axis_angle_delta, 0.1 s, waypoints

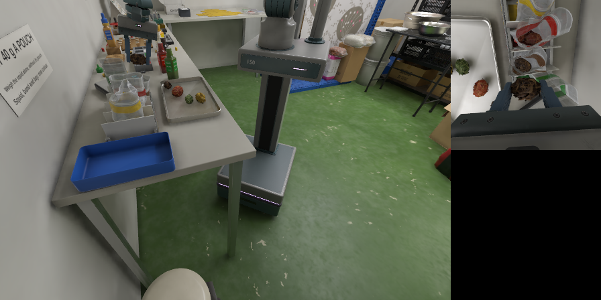R 481 -373 1006, 18 -18 -97, 68 -69 25, 49. Base. Camera 1029 191 1236, -69 -30 -66, -40 92 0

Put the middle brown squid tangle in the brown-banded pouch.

position: 0.3 0.2 -0.1; rotation: -0.17 0.49 0.85 1.4; gripper: 4.8
base: 0.0 0.0 -0.1
